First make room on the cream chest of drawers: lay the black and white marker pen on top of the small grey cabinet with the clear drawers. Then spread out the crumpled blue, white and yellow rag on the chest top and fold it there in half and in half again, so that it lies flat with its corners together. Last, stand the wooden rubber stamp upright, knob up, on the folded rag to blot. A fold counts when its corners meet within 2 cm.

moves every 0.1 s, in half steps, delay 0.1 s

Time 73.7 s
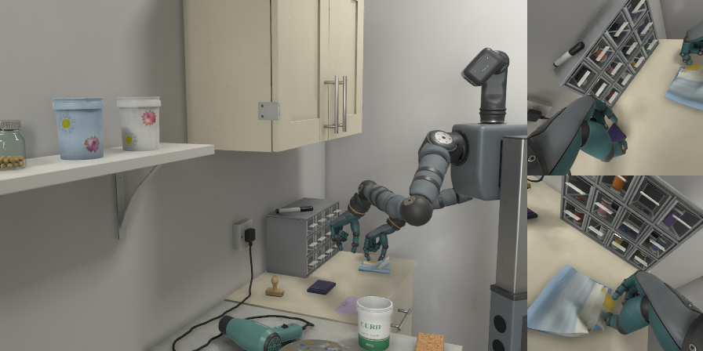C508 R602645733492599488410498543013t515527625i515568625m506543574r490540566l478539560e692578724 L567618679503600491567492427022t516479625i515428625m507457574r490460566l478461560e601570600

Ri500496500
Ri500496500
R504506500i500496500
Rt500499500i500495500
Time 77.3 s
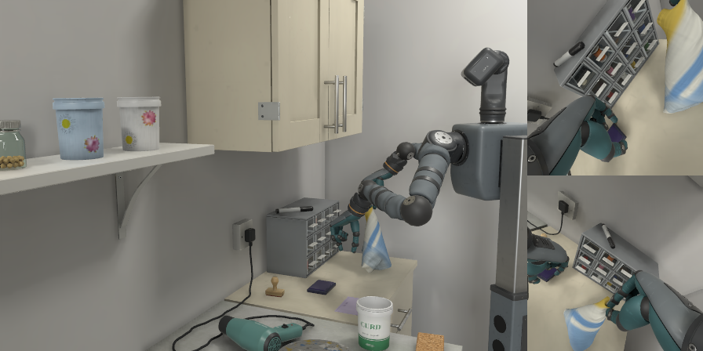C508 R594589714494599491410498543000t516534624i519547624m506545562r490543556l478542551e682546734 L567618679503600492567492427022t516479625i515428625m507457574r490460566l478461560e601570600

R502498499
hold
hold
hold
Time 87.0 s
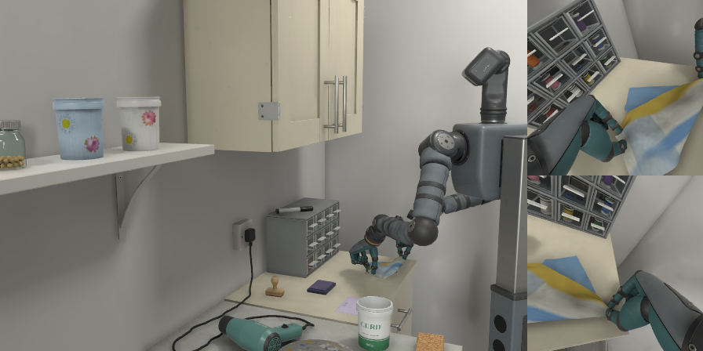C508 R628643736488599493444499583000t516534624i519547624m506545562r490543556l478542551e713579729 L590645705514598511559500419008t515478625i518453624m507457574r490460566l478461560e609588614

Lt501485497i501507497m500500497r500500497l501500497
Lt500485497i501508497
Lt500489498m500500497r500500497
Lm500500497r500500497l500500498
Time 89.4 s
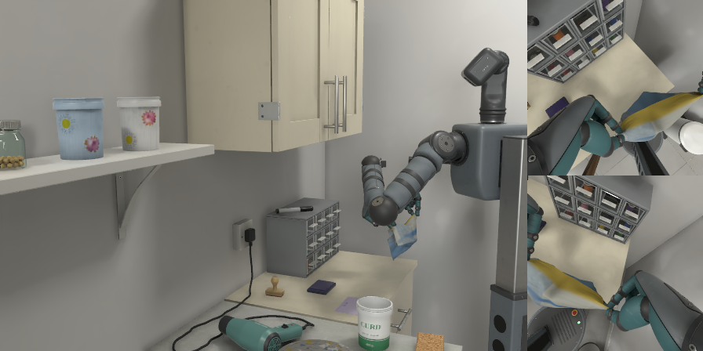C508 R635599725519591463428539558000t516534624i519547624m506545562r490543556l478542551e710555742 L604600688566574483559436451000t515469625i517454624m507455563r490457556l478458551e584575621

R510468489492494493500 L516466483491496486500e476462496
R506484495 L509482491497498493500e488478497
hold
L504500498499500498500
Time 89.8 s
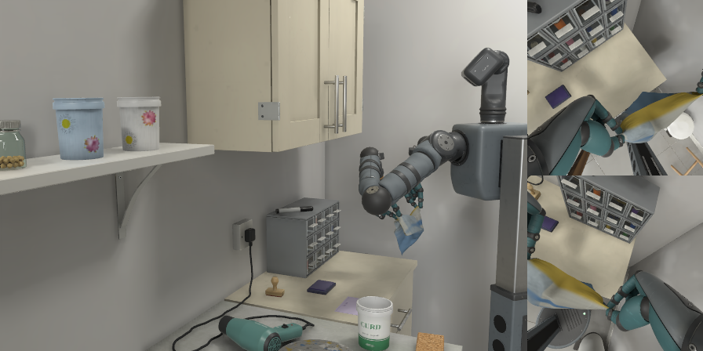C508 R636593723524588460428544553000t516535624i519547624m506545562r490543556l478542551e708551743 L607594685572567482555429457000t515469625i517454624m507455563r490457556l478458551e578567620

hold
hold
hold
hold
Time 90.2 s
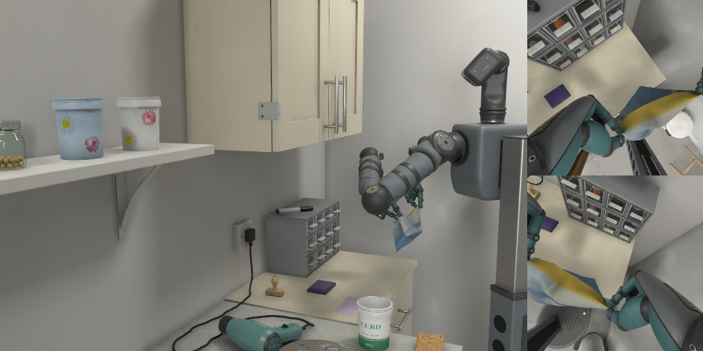C508 R636593723524588460428544553000t516535624i519547624m506545562r490543556l478542551e708551743 L607594685572566481555428457000t515469625i517454624m507455563r490457556l478458551e578567620

R504500498 L504500498
hold
R504500498
hold
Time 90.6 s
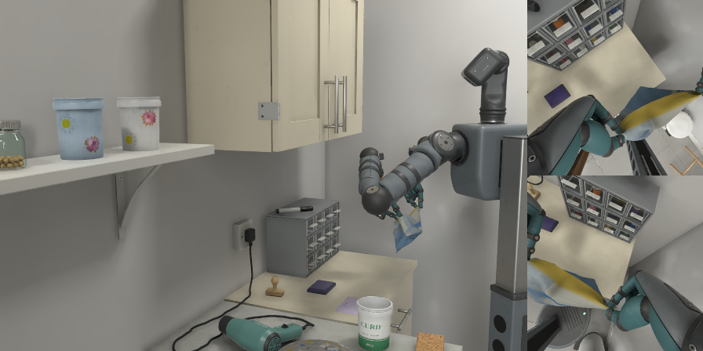C508 R636594723524588460428544553000t516535624i519547624m506545562r490543556l478542551e708551743 L607594685572566481555428457000t515469625i517454624m507455563r490457556l478458551e578567620

hold
hold
hold
hold
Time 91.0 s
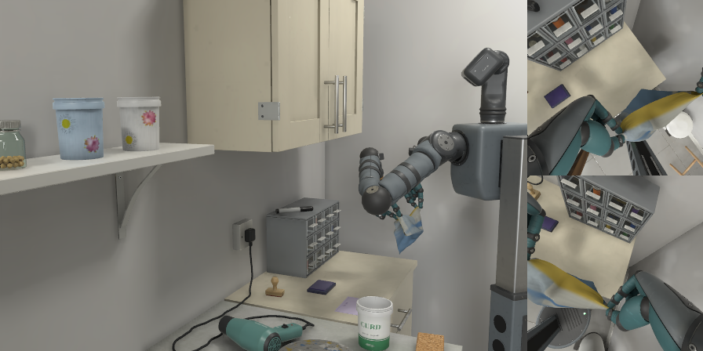C508 R636594723524588460428544553000t516535624i519547624m506545562r490543556l478542551e708551743 L607594685572566481555428457000t515469625i517454624m507455563r490457556l478458551e578567620

hold
hold
hold
hold
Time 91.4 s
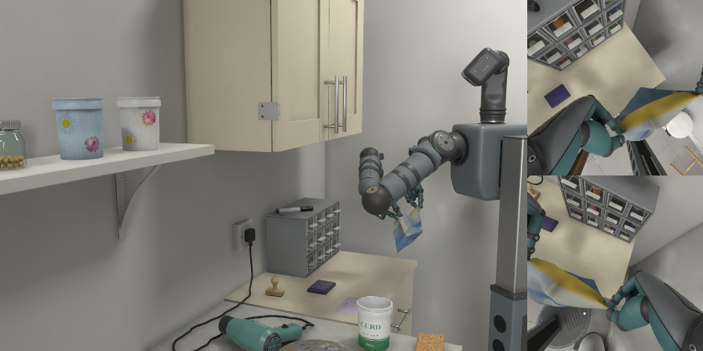C508 R636594723524588460428544553000t516535624i519547624m506545562r490543556l478542551e708551743 L607594685572566481555428457000t515469625i517454624m507455563r490457556l478458551e578567620

hold
R493500517502498504500 L494500516503498505500e482480509
R481502538503496507500 L485500534505498511500e468466522
R470502557505494511500 L476500552509500514500
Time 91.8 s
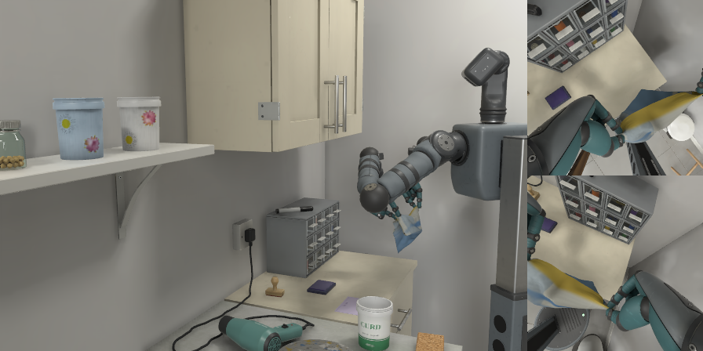C508 R635594725523589461427543553000t516535624i519547624m506545562r490543556l478542551e708551743 L606594687571569483557430457000t515469625i517454624m507455563r490457556l478458551e577566620

R466504567507494514500 L473502564510500517500
R465504570507494514500 L472502567510498517500
R466502567507494514500e481494498 L473500564510498517500
R470502557506494513500 L474500552510498515500e476454543
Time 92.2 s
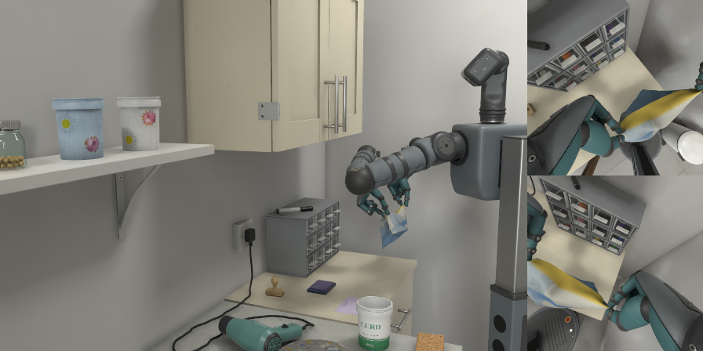C508 R627595741517592466421533551000t516535624i519547624m506545562r490543556l478542551e706551743 L600595701562577488565440452000t515469625i517454624m507455563r490457556l478458551e568555629

R475502550505496511500 L477500544509498514500e492506539
R477502544505496511500 L483500539508498512500e501540535
R473504551505496511500 L482504546508498516500
R469510559506494513500 L478510555510498520500
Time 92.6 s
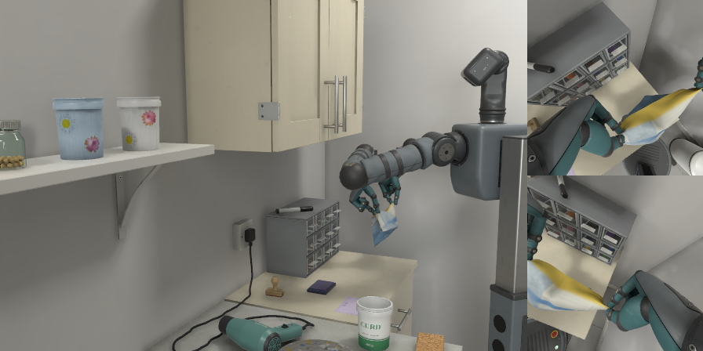C508 R620596753511595470416525549000t516535624i519547624m506545562r490543556l478542551e702550742 L594596712554584493571450450000t515469625i517454624m507455563r490457556l478458551e565552637

R477526544505494511500 L483524544510500517500
R492546515503498507500 L495544513510500515500e513530498
R507554488 L508552485508500512500e512518474
R517552472 L518552469506500508500
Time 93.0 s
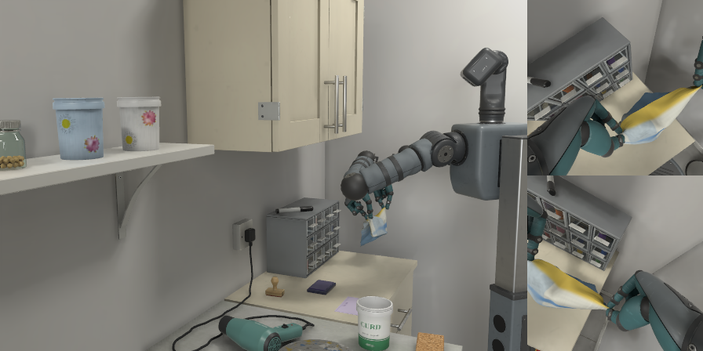C508 R616603760506596472414519547000t516534624i519547624m506545562r490543556l478542551e698553740 L591603719544590499576463447000t515469624i517454624m507455563r490457556l478458551e568561643

R523548465501500502500 L522548463
R525546459 L525546459501498502500
R527542458501500502500 L524542457502498504500
R526542457502500504500 L526542457504500505500
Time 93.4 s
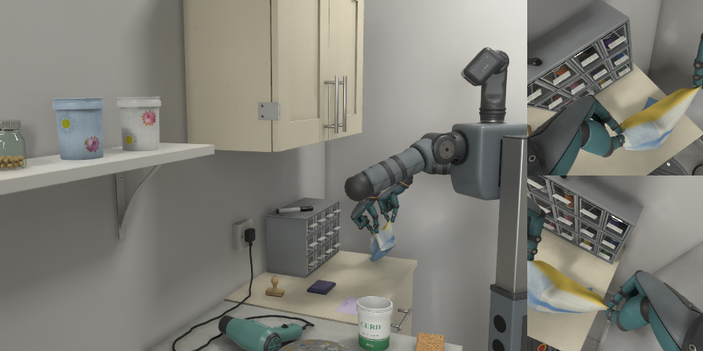C508 R620614753505596473413517547000t516534624i519547624m506545562r490543556l478542551e704560739 L595614711541591501578466447000t515469624i517454624m507455563r490457556l478458551e569560635

R525542455503500505500 L523542456505500506500
R523542456503500505500 L522542454504500509500
R521538461503500505500e525522492 L519538457504500509500
R518532467503500505500 L517532465506500508500
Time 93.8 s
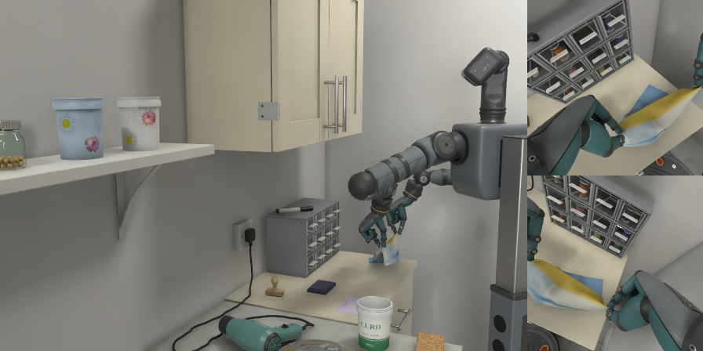C508 R624623743501597475413513547000t516534624i519547624m506545562r490543556l478542551e711567737 L599623702536593505579472445000t515469624i517454624m507455563r490457556l478458551e570558628

R512520479502500504500 L509518478
L505506491
hold
hold
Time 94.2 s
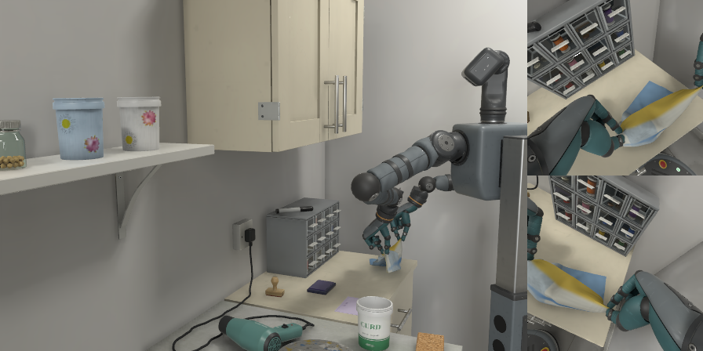C508 R626627740499597476413511548000t516534624i519547624m506545562r490543556l478542551e715570736 L600627698534594507580476445000t515469624i517454624m507455563r490457556l478458551e572558624

hold
hold
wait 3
R496502495503500505500 L496502495503500507500
R489506492505500511500 L489506490510500515500
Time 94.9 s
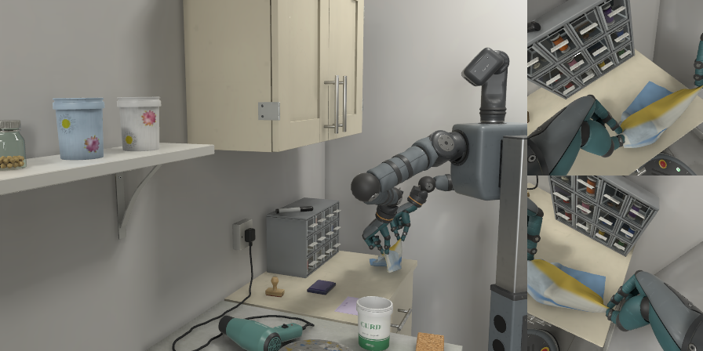C508 R626627740499597476413511548000t516534624i519547624m506545562r490543556l478542551e715570736 L600627699533594507580476445000t515469624i517454624m507455563r490457556l478458551e572559624

R482508486508500516500 L483510484515500522500
R477512484511500519500 L478512482517500527500e514502478
R474514483512500521500 L474514483518498529500
R473516484511500523500 L473514484518500529500
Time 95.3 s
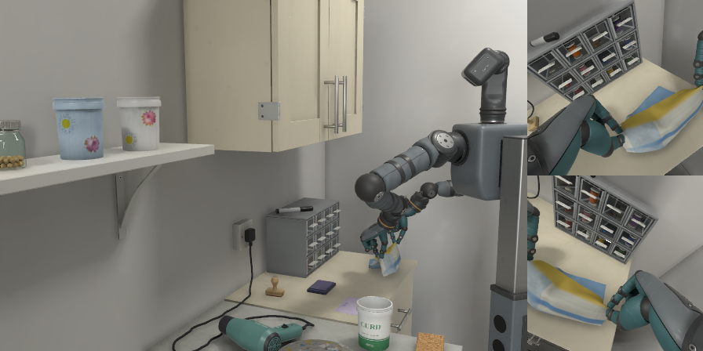C508 R620629738487598483412497548000t515534624i519547624m506545562r490543556l478542551e715574733 L595630696517597518582497443000t515468624i517454624m507455563r490457556l478458551e574558620

R468516493511500523500 L468516493518500529500
R466520503510500522500 L466520503517500525500
R465522510510500522500 L467522509516500524500
R466520512511500519500 L468520511515500522500
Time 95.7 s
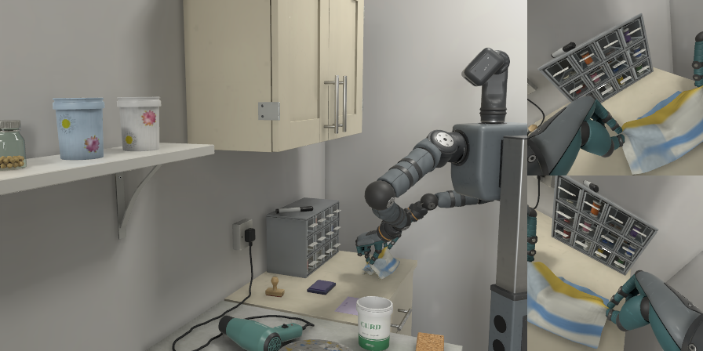C508 R612633738471595491414478546000t515534624i519547624m506545562r490543556l478542551e714581728 L587634696498595531581520444000t515468624i517454624m507455563r490457556l478458551e579563614

R474516510510502515500 L471516509511500519500
R481512507506502513500 L478512506509500514500
R492506502504500509500 L490504503506500508500
R500500500 L500500500
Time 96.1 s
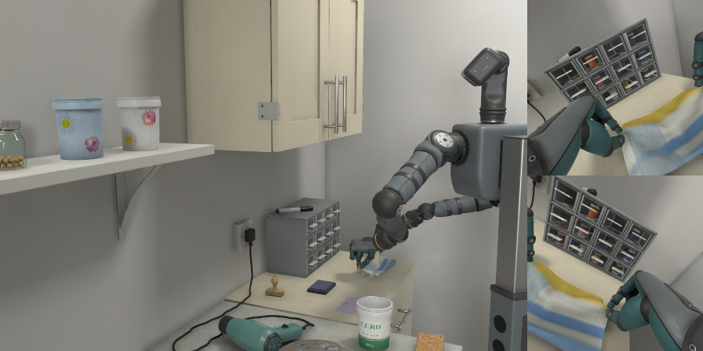C508 R606637740461592497417467545000t515534624i519547624m506545562r490543556l478542551e710585722 L580637699487591539578534447000t515468624i517453624m507455563r490457556l478458551e584568612

hold
hold
hold
R503500496497500495500 L490506507
R504500494496500491500 L480514514
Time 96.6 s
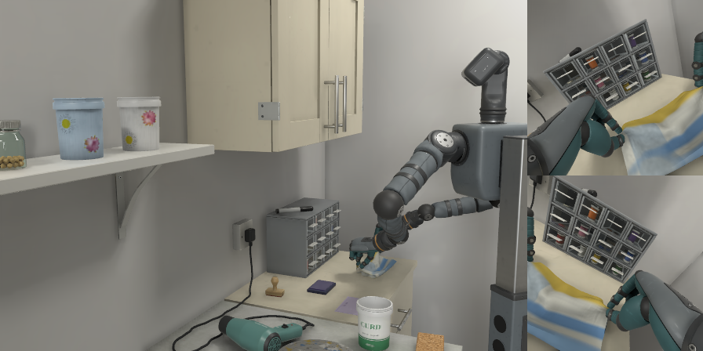C508 R606637740460592498417466545000t515534624i519547624m506545562r490543556l478542551e710586722 L580637699486591539577535447000t515468624i517453624m507455563r490457556l478458551e585569612

R501500493496500491500 L483518510499500498500
R502502495497500493500 L493518503496500495500
R503500496497500495500 L502516499491500486500
R503500496 L505514497485500478500
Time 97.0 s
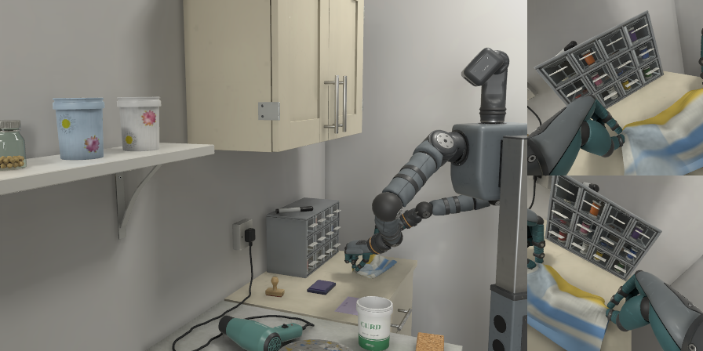C508 R606637739466594495416472546000t515534624i519547624m506545562r490543556l478542551e708584724 L577641701488592538578532446000t515468624i517453624m507455563r490457556l478458551e585571614

R503500496 L505514497483500473500
R503500496 L504514498483500473500
R503500496 L502510499486500480500
L503508496489500486500
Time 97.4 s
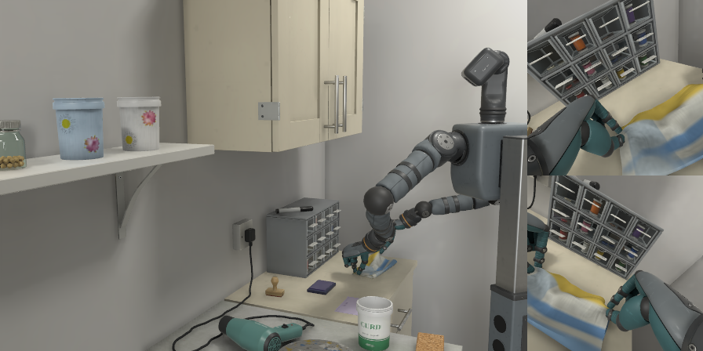C508 R606637739468594494415474546000t515534624i519547624m506545562r490543556l478542551e708583724 L578644701505596527582511444000t515468624i517453624m507455563r490457556l478458551e579566619

L503508496494500492500
hold
hold
hold
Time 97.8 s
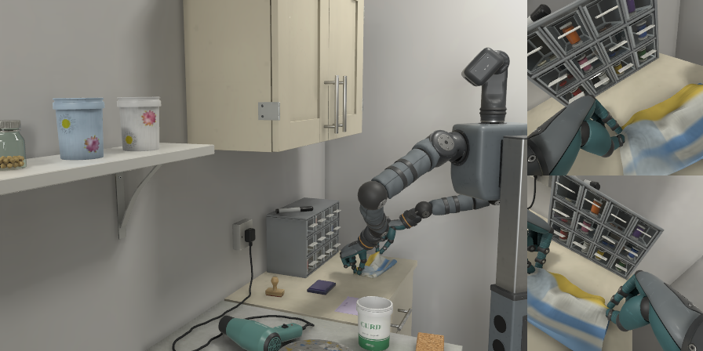C508 R606638739468594494415474546000t515534624i519547624m506545562r490543556l478542551e708584724 L578645701512597522582503443000t515468624i517453624m507455563r490457556l478458551e576564621

L501506497t501492498i501506498m500500501r500500501l500500501
L499506498t500501499i499492501m500501505r500501502
L497506499t500511500i498477502m500501509r500502505l501501504
L496506500t500514500i498472502m499499508r500502509l501502505
L496506502t499515500i498476500m499500506r500502507
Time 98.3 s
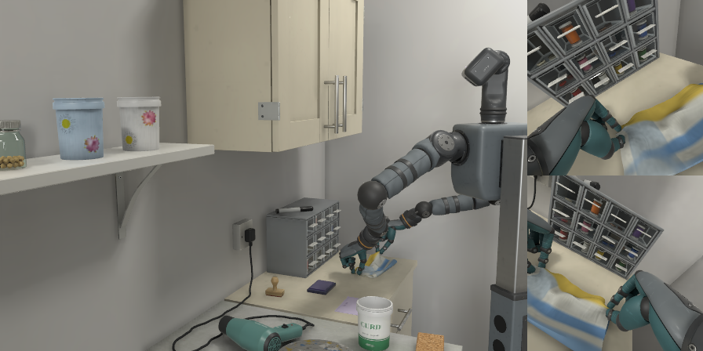C508 R606638739467594494415474546000t515534624i519547624m506545562r490543556l478542551e708584724 L577645701512597522582503443007t516471624i516442627m507456569r490458559l478459553e576564621

L498506501t499514500i499483498m500500502
L499506498t499512501i500493499m500501501r500500502l500500502
L499506498t499510501i500499500m500501501
L499506498t498508501l500500502
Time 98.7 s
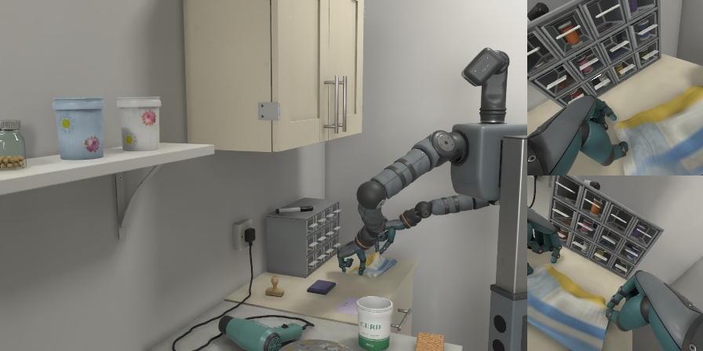C508 R606638739467594494415474546000t515534624i519547624m506545562r490543556l478542551e708584724 L576645702512597522582503443029t516483624i515422625m506456573r490460565l479460557e575564622

L499506498m500500501
L499506498
L497506499t498503500l500501501
L497506499t498501500
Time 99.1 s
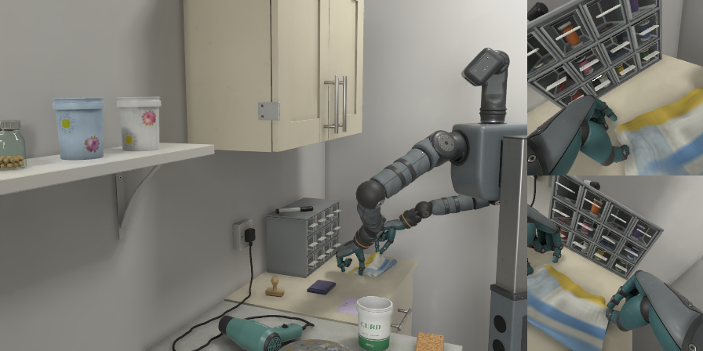C508 R606638739467594494415474546000t515534624i519547624m506545562r490543556l478542551e708584724 L575645703512597522582502443033t516488624i515423626m506456574r490460566l478460559e575564623

L497506499t497499500
L497498499t497496501e495496504
L497490499t497494501l501500500
L498476501t498494500
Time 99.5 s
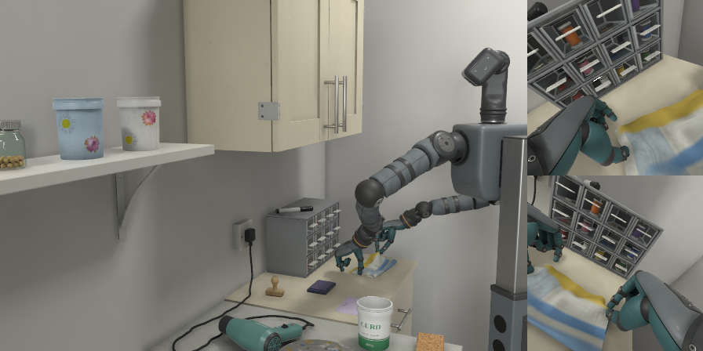C508 R606638739468594494415474546000t515534624i519547624m506545562r490543556l478542551e708584724 L574644703512597521582502443033t514488625i515423626m506456574r490460566l478461559e574563623

L502466499t501496500
R504498498 L504474498
Lt502499500
hold
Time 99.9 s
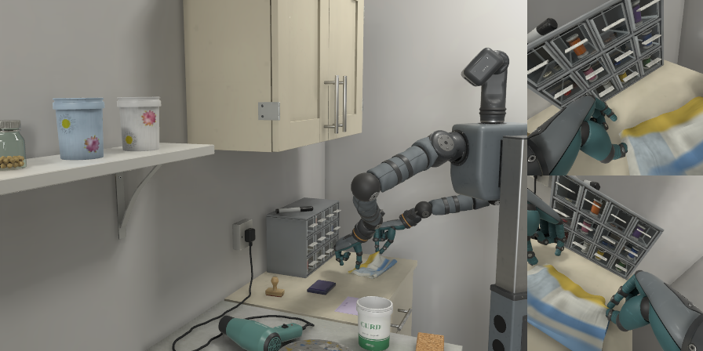C508 R606637739467594494415474546000t515534624i519547624m506545562r490543556l478542551e708584724 L574639704512597522582503443028t514483625i515423626m506456574r490460566l479461559e572558624

hold
L505502496498502501500t500494500i500506500
L505502493497504499500
L507504492497504499500i500506500
L509504491496504500500t500494500i500506500
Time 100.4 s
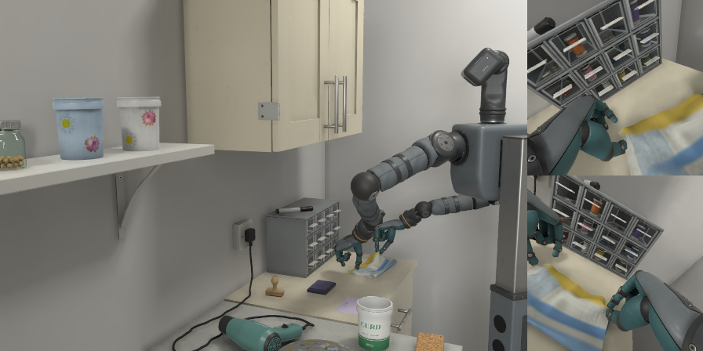C508 R606638739468594494415474546000t515534624i519547624m506545562r490543556l478542551e708584724 L574640703512597520581502442020t515478625i515428626m506456574r490460566l479461559e571558624

L511506490496506500500t500494500i500506500
L509504491496506502500i500507500
L507504492498504501500t500494500i500507500
Lt500494500i500507500
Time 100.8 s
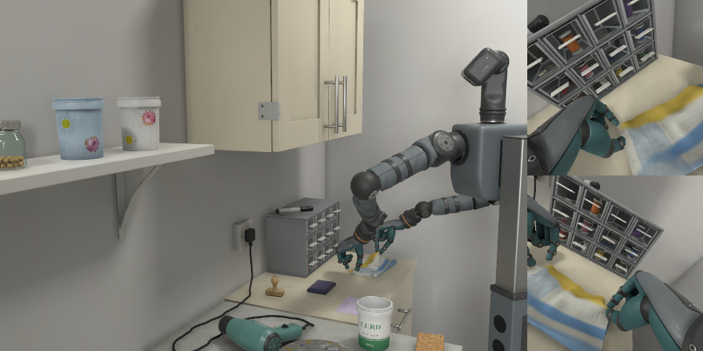C508 R606638739468594494415474546000t515534624i519547624m506545562r490543556l478542551e708584724 L575641701512598517579501439011t515472625i515435626m506456574r490460566l479461559e571557624

L504510498t500494499i500507499
L502518499t500494499i501507499
L502518499t500494500i501506500
L504514498t500496500
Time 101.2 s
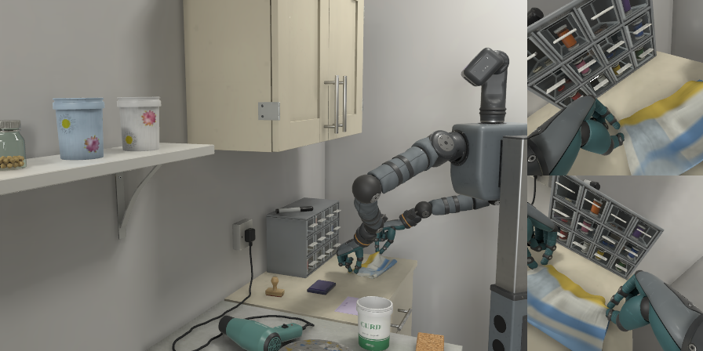C508 R606638739468594494415474546000t515534624i519547624m506545562r490543556l478542551e708584724 L576644701513598517579500439000t515465624i516444625m506456574r490460566l479461559e572560624

Lt500496500i500505500
L505504496t500495500i501506499
L505504496i501506498
L505504493t500495500i501505498
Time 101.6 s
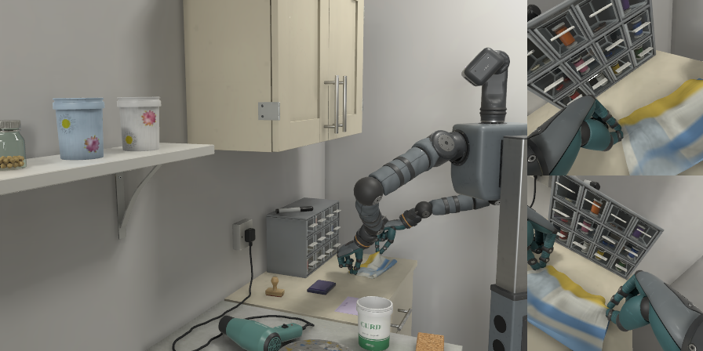C508 R606638739467594494415474546000t515534624i519547624m506545562r490543556l478542551e708584724 L576645701513598517579501438000t515460625i517448626m506456574r490460566l479461559e573561623

Lt500494500
L505506493
L505506493498500501500t500495499i501505499
L505506493
